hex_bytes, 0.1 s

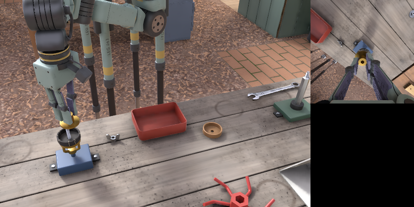R -210 466 578, 0 100 0, -48 0 -88, 20. Camera 648, 0 61 79, 100 0 0

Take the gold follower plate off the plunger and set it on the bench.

8A27B48498027FB8BAFFD
